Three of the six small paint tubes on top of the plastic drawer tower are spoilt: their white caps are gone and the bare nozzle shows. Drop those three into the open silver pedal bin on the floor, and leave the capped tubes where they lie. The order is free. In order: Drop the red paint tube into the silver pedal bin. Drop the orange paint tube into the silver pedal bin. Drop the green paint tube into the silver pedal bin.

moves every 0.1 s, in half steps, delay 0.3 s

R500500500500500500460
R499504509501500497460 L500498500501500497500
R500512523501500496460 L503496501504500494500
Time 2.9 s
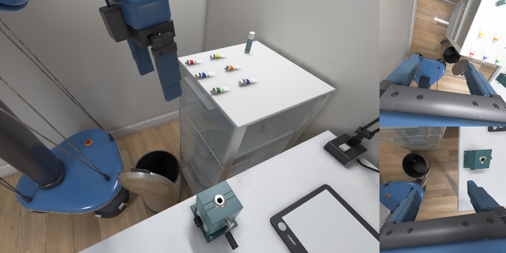C548 R487547318514599497555490417094e405517337 L485514450508600499554495416094e406485445

R499522545501498489500 L506494504508498491500
R500530568505498484500 L508492506511498488500
R501536584508498480463 L509488508512498485500
R504536592509496478500 L511486507514498485500
R507532595511496477500 L511484507516498484500
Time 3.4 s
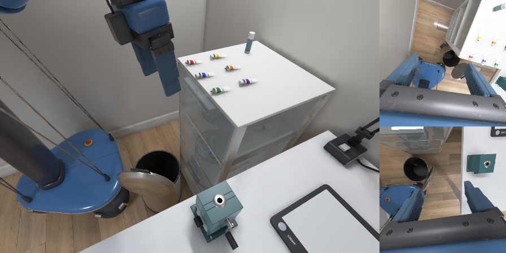C548 R487551325520598498555487417076e401518338 L486513450513599503554495416094e405486444

R510528596514498478500 L509482508515498482500
R512528597516498480500 L507480508515498482500
R515526599518498479500 L506480506515500482500
R517522600521498480500 L506478506514500485500
R518520602521498482500 L504476507514498485500
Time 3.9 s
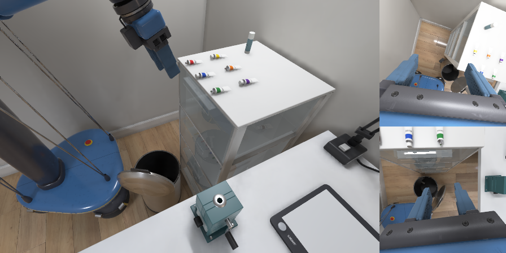C548 R489560350538592508554485417046e388519342 L489509452528595516555498417094e402490441

R520518601520498485500 L503474508513498483500
R520516601521498487500 L502472506513498483500
R518514595521496488500 L500472506514498485500
R515512588519496489500 L499474504512498485500
R513506569516498492500 L499480504509498489500
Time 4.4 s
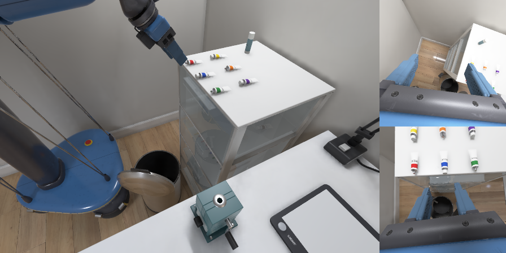C548 R494566378552582524553491416046e385519343 L490503454542586528556500417094e398494438

R510502547511500496500 L497486503508498491500
R505502526508500497500 L498490501
R501500510
hold
hold
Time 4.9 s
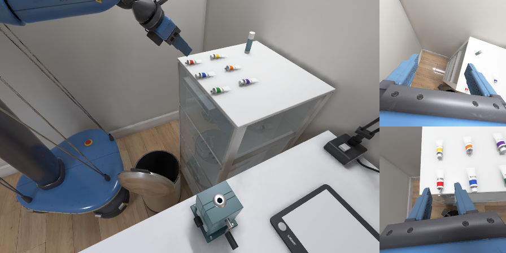C548 R497569396557574536554500416046e389519345 L490497455551578537558501418094e395497437

R503502501 L500500500
R506512506
R513526513
R519538519500498500500
R522546520
R521544518500498500500
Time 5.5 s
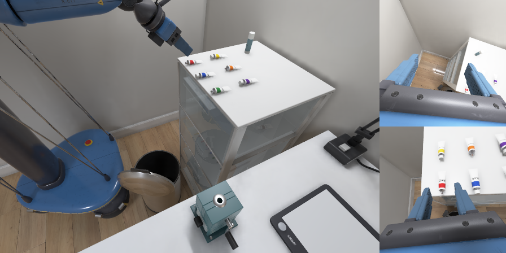C548 R498570398557573537554500416046e390519345 L490497455551578537558501418094e395497436

R517538513
R511526509
R506514504
R501506502
hold
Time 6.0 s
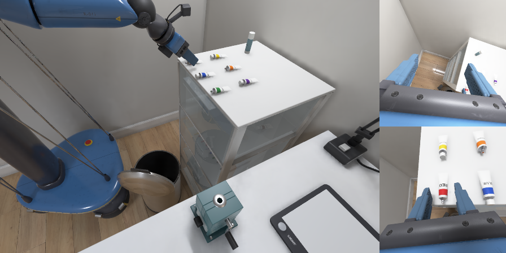C548 R503581402557573538555500417046e399518349 L490497455551578537558501418094e395497436

hold
R500502500500500500468
hold
hold
hold
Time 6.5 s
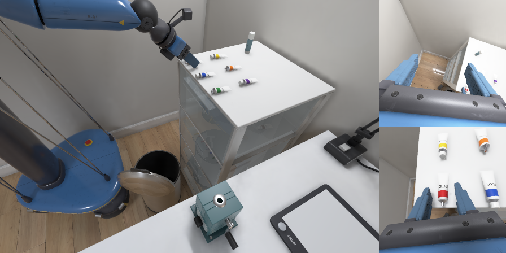C548 R504583403557573538555500417046e400517350 L490497455551578537558501418094e395497436

hold
hold
R503500501
R501488502
R501470502
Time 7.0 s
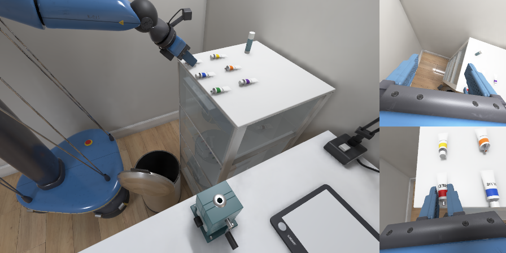C548 R504583403557573538555500417020e400517350 L490497455551578537558501418094e395497436

R500450500
R500438500
R499446498
R500462500
R500480500
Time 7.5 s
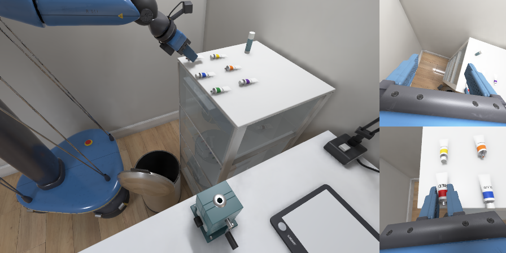C548 R504577403557573538555500417020e399518349 L490497455551578537558501418094e395497436

hold
hold
hold
R485498493499498498500
R466500482501498497500
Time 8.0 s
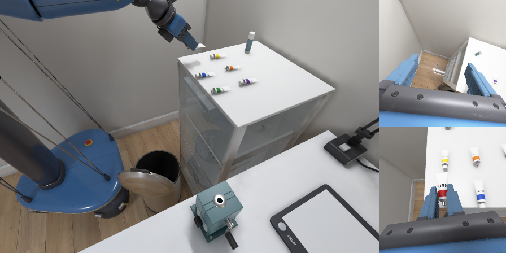C548 R504569403557573538555500417020e398518349 L490497455551578537558501418094e395497436

R442508467501500497500
R424514456501500497500
R415524451500498500500
R414536452499498503500
R419550454496500506500
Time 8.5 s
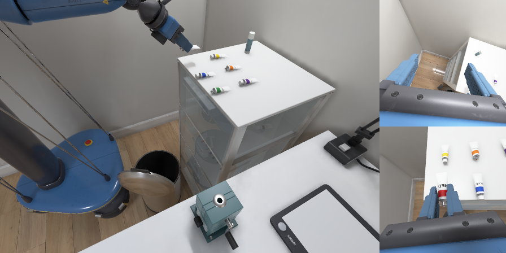C548 R497569399557572539556500417020e390519345 L490497456551578537558501418094e395497436

R428564457492500509500
R441580465493500511500
R452592470492500513500
R466598476490500514500
R476602479492500513500
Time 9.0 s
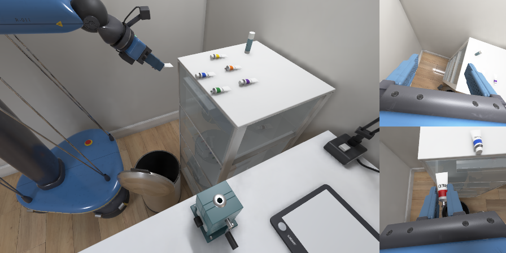C548 R475581386555575537557499418020e370518337 L490497455551578537558501418094e395497436

R483604482492498513500
R486602484490498514500
R486594484489500512500
R484582484491500511500
R485560488492500509500
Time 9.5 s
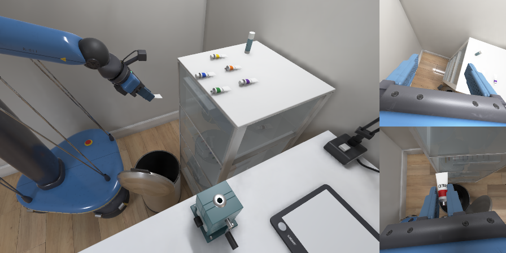C548 R466608380544584531557500418019e374519339 L490497455551578537558501418094e395497436

R489536491496500506500
R492516494497500503500
hold
hold
hold
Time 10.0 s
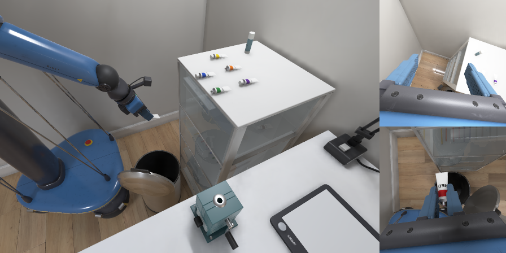C548 R462628376536590525558500418019e386519343 L490497455551578537558501418094e395497436

R500500500
R500504500 L500504500
R500510500e500512500 L500510500e500512500
R500518500e497522499 L500518500e500522500
R500526500e497530499 L500526500e500528500
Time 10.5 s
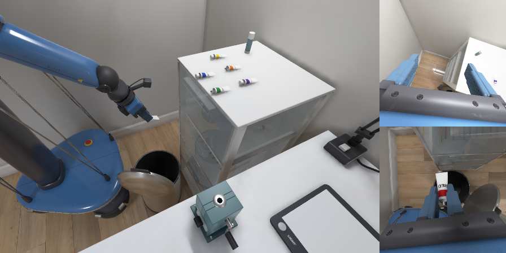C548 R462629376536590525558499418020e387519343 L490497455551578537558501418094e395497436

R500532500e500534500 L500532500e500534500
R501538502e502538499 L500540500e498540501
R501546502e507540502 L500546500e496544501
R500550500e510540503 L498550501e496546499
R500546500e505540502 L498546501e496544501
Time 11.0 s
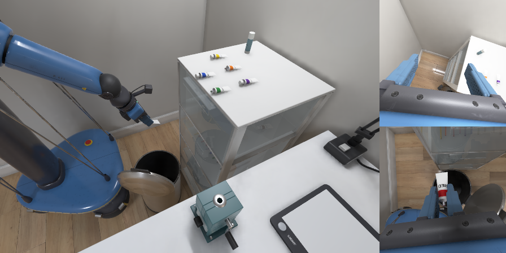C548 R462636376536590525558500418019e387525343 L490504455551578537558501418094e395503436

R499540498e500540500 L500540500e500540500
R499538498e497540499 L499538498e500540500
R500538500e497540499 L499538498e500540500
R500540500e500542500 L498540501e500542500
R500542500e500542500 L498542501e500542500
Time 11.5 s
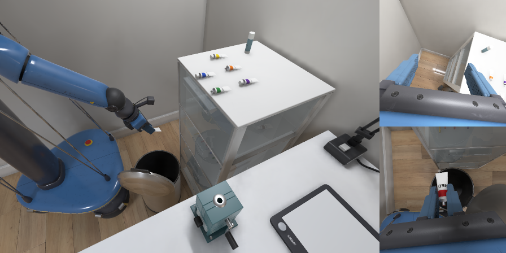C548 R462648376536590525558499418019e389536344 L490517456551578537558501418094e394515437

R500542500e500542500 L500542500e498542501
R500540500e497542499 L500540500e500540500
R498542501e500542500 L500540500e500542500
R498540501e497542499 L500540500e500542500
R500540500e500542500 L500542500e500542500
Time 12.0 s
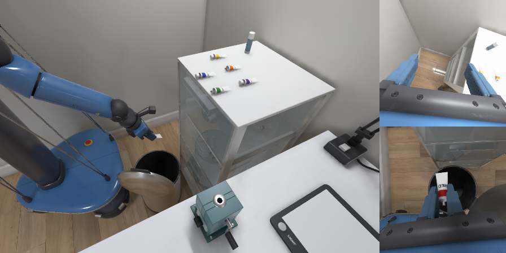C548 R462660376536590525558499418019e389548344 L490528455551578537558501418094e394526436

R500540500e500540500 L500540500e500542500
R500538500e497540499 L500538500e500540500
R500540500e500540500 L500540500e500542500
R499540498e500542500 L497540499e500542500
R500540500e500542500 L497542499e498542501
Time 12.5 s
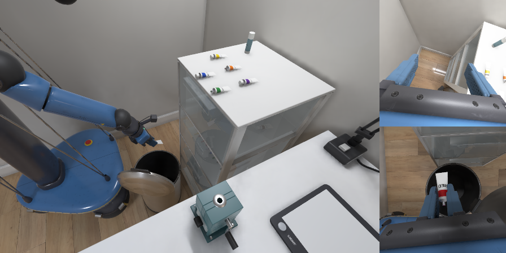C548 R462671376536590525557500418019e389559344 L490540455551578537558501418094e394538436

R498540501e497540499 L500538500e500540500
R500540500e500540500 L500540500e500540500
R500540500e500540500 L500540500e500540500
R500540500e500540500 L500540500e500542500
R500538500e497542499 L500538500e500540500
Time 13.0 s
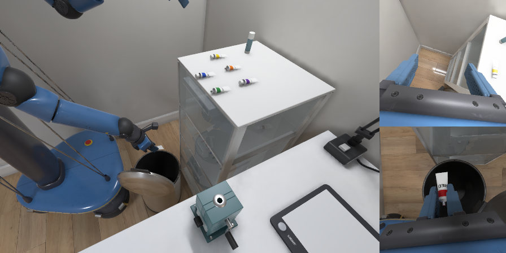C548 R462683376536590525558499418019e389571344 L490551455551578537558501418094e394549436

R500540500e500542500 L500540500e500542500
R500540500e500542500 L500540500e500542500
R500540500e500542500 L498542501e498542501
R500540500e500540500 L498540501e500542500
R500540500e500540500 L500540500e500540500
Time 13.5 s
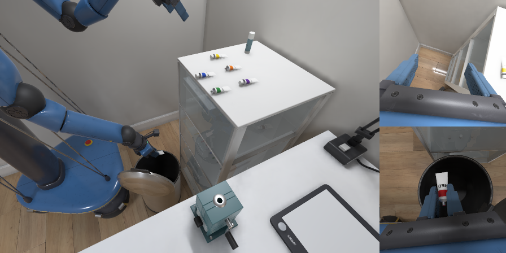C548 R462694376536590525558500418019e389582344 L490562455551578537558501418094e394560436

R500538500e497540499 L500538500e502540499
R500534500e492542496 L500534500e502538499
R500526500e488540496 L500526500e504534501
R500518500e490528497 L500518500e504524499
R500510500e497512499 L500510500
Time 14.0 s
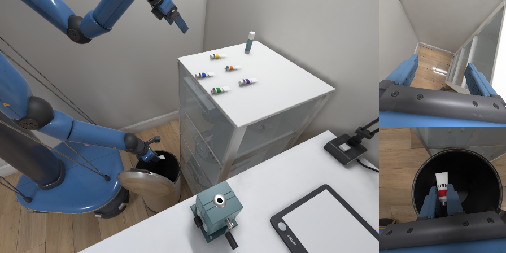C548 R462705376536590525557500418019e389593344 L490573455551578537558501418094e394572436

hold
hold
hold
R500500500500500500526
hold
hold
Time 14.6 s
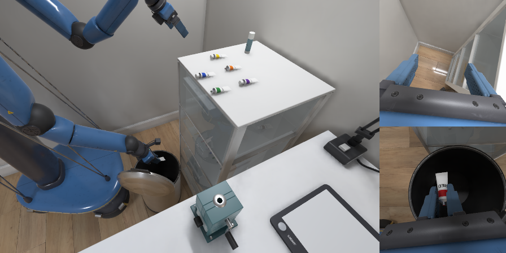C548 R462708376536590525558499418019e387599343 L490577455551578537558501418094e395577437

hold
hold
hold
hold
hold
hold
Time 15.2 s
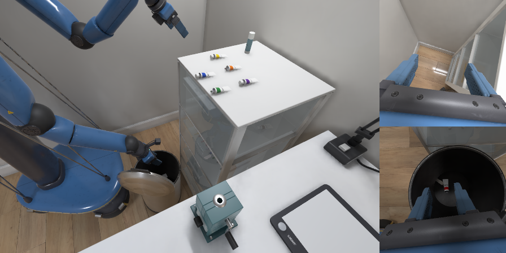C548 R462708376536590525558499418045e387599343 L490577455551578537558501418094e395577437

R503484503502498499500
R509462508503496497500
R515434507502496495500
R519412506504498494500
R517400500504500494500
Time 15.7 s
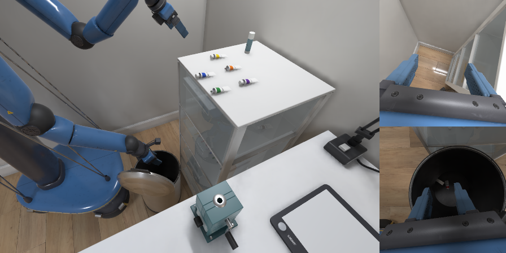C548 R462707376536590525558500419045e386599343 L490577455551578537558501418094e395577436

R515394495507500496500
R514392491507502496500
R513392489507504496500
R511394488507504496500
R511392488507504496500
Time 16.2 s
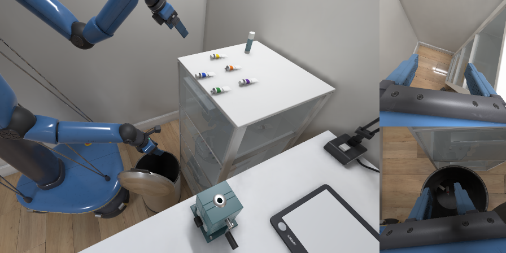C548 R466683377539587530559500420045e373599339 L490577455551578537558501418094e395577436

R511392488506504494500
R508392487508504493500
R506392487508504493500
R506392487508504491500
R507392489507502489500
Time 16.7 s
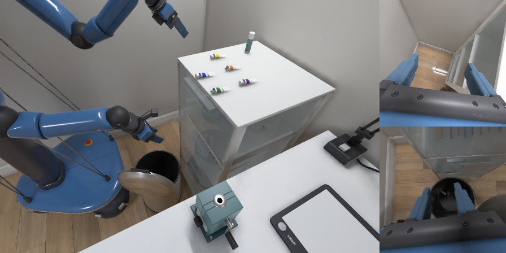C548 R469654374545583533557502418045e365598338 L490577455551578537558501418094e395577436

R508390491507502489500
R510390492507502489500
R513392494506502487500
R516392497507502485500
R521392499507502483500
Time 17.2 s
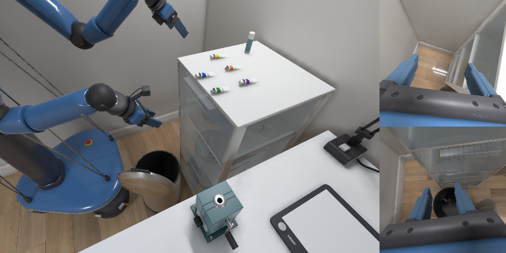C548 R471624370553576537555503416045e362597340 L490577455551578537558501418094e395577436

R530394502507502483500
R541400507507500483500
R558410514505500484500
R570420520504500486500
R583434526505500490500
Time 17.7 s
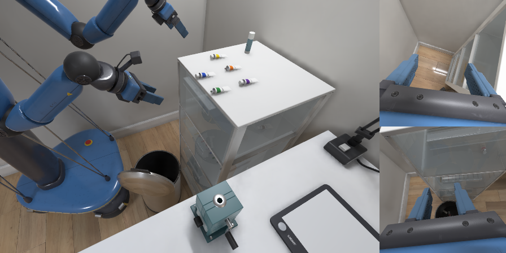C548 R476594370564565541553501415045e371599341 L490577455551578537558501418094e395577436

R591448530
R594460533
R595470537499500503500
R596480539496502508500
R593486538495502510500
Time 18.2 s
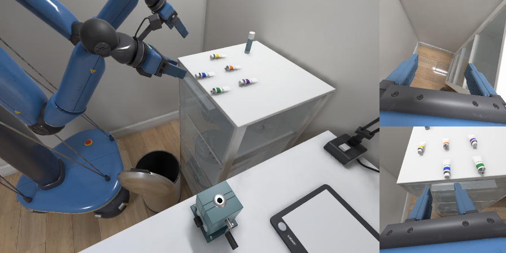C548 R496574376570556543553499415045e400598344 L490577455551578537558501418094e395577436

R584494536494502513500
R574500532492502513500
R553502524493502511500
R532502514496502508500
R515502506 L497498499
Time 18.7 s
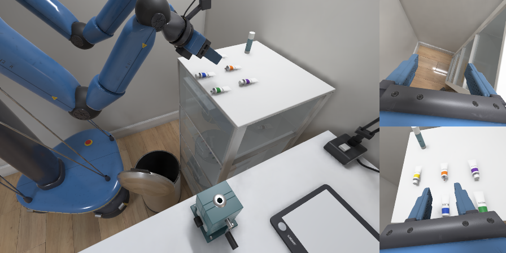C548 R522568386566563541552500415045e427587351 L490577455551578537558501418094e395577436

hold
hold
hold
R508514506
R517526511
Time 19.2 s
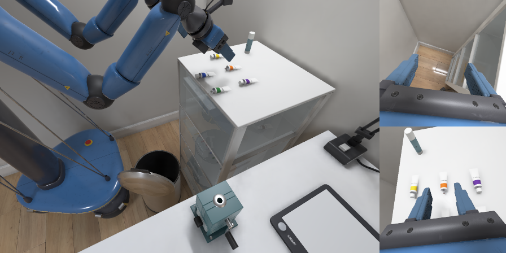C548 R530569390562568538551500414045e435582354 L490577455551578537558501418094e395577436

R522538514498500501500
R525544517
R524542515
R518536511500500500500
R513526506
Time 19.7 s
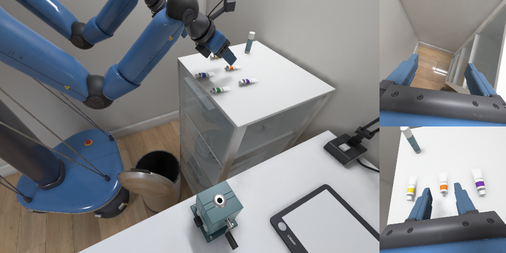C548 R533574392562569537551500414045e435582355 L490577455551578537558501418094e395577436

R508516504
R503506503
hold
R500500500500500500469
hold
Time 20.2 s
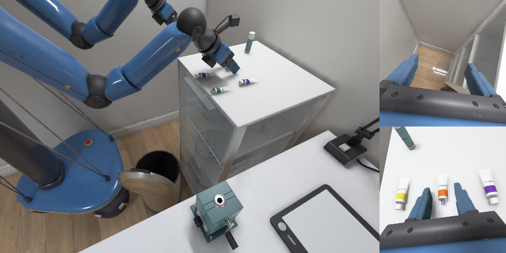C548 R538583395562569537551500414045e435582355 L490577455551578537558501418094e395577436

hold
hold
hold
hold
hold
R500500500
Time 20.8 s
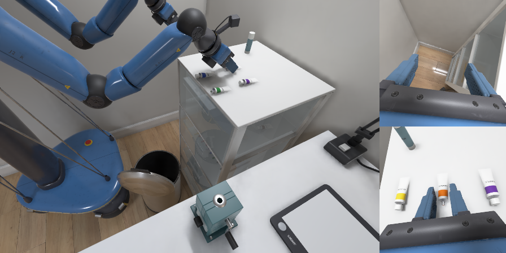C548 R538583395562569537551500414022e435582355 L490577455551578537558501418094e395577436

R500498500500500500494
R500486500
R500470500
R500450500
R500438500
R500444500
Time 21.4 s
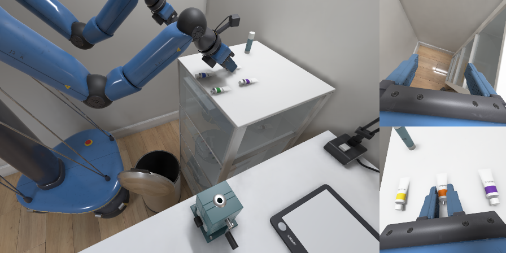C548 R538582395562569537551500414019e435582356 L490577455551578537558501418094e395577436

R500460500
R500480500
R500492500
hold
hold
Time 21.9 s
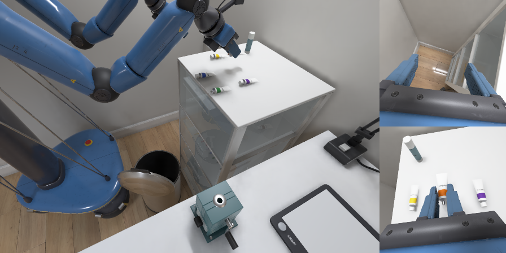C548 R538569395562569537551500414019e441577357 L490577455551578537558501418094e395577436

R486498496503498497500
R469498490506498492500
R447498480508496487500
R425498473509494484500
R411502469509494484500
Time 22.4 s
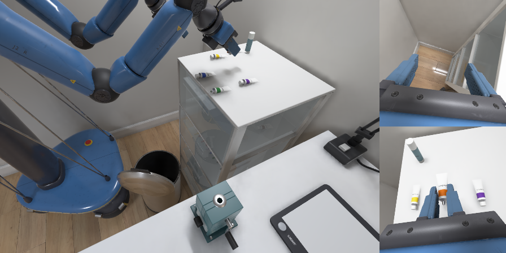C548 R536568394563567539552500415019e440578357 L490577455551578537558501418094e395577436

R407506469507494485500
R402512468506494487500
R401516471504494492500
R404522472502496495500
R404528474499496498500
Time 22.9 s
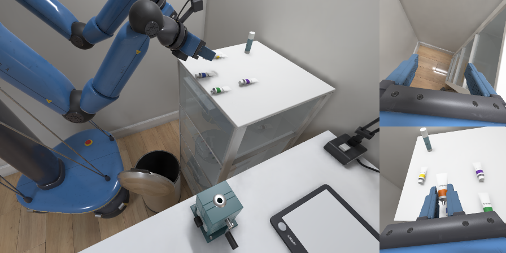C548 R514569386570555546556499417019e420591349 L490577455551578537558501418094e395577436

R405538476498496501500
R407548477498496505500
R417562480495496510500
R429576484494498513500
R444590490493498515500
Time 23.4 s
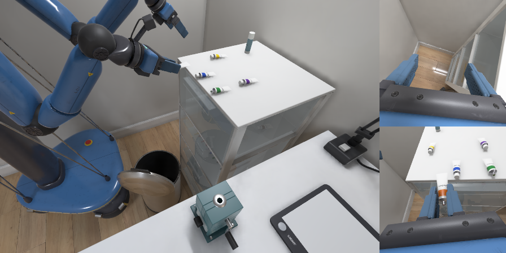C548 R488577379569552549559498419019e391599343 L490577455551578537558501418094e395577436

R457598492493498515500
R471602495493498515500
R480604498493500515500
R486606503492500513500
R491606503493500511500
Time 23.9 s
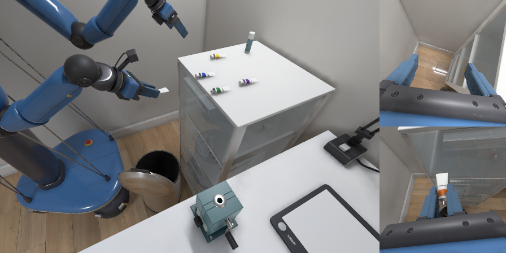C548 R472600375561564547561500421019e366598340 L490577455551578537558501418094e395577436

R492606503493500511500
R494604502495498510500
R495604504495498510500
R497604503492500509500
R496604506492500507500
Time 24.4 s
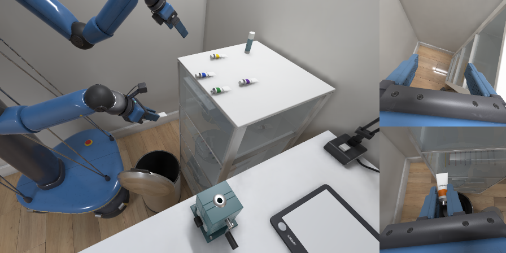C548 R469629376553573543561502421019e359596338 L490577455551578537558501418094e395577436

R494604506494500506500
R493604504494500506500
R494604502494500506500
R492604501494500506500
R492602501493500504500
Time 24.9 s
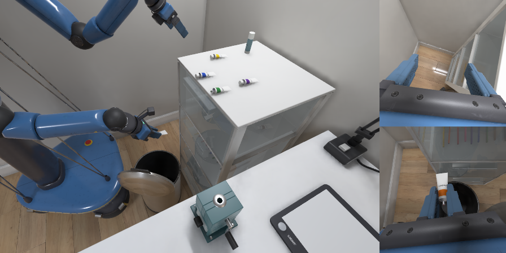C548 R468659377547580539561502421019e363597338 L490577455551578537558501418094e395577436

R490604501493500504500
R489604498494502506500
R487602494492504507500
R484600491492504507500
R483592487492506509500
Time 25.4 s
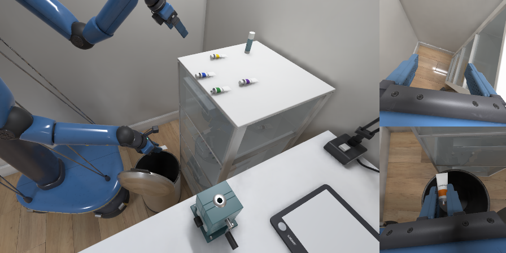C548 R466688378542584534561501421019e372599339 L490577455551578537558501418094e395577436

R483580482492508509500
R486558484494508508500
R489536487498506505527
R493516492499504503500
hold
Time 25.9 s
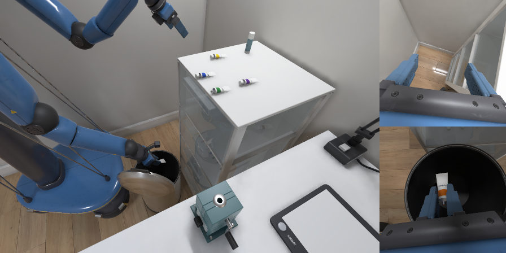C548 R462713375538589526557500418019e389599344 L490577455551578537558501418094e395577436

hold
hold
hold
hold
hold
